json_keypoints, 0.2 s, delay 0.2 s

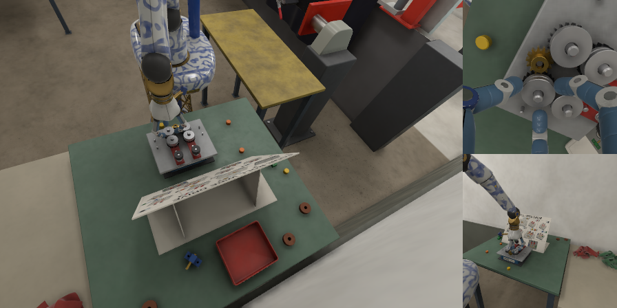R 431 -123 97, 1 -1 -100, 100 3 1, 39, tips 0 -29 146, 23 13 146, -24 14 146. Base. Camera 914 -191 725, -42 31 -85, 42 90 12
{"arm": {"points": [430.5, -122.2, 216.8, 402.0, -124.5, 96.6, 460.7, -122.5, 97.0], "thumb": [0.0, -28.8, 146.1], "index": [22.6, 12.6, 145.7], "middle": [-23.8, 13.7, 146.1]}, "base": [0.0, 0.0, 0.000]}

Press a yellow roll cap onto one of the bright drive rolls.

{"arm": {"points": [407.9, -125.1, 239.7, 383.1, -127.3, 119.6, 434.4, -125.5, 119.9], "thumb": [0.0, -25.0, 146.9], "index": [21.6, 12.8, 146.4], "middle": [-21.9, 12.3, 146.9]}}
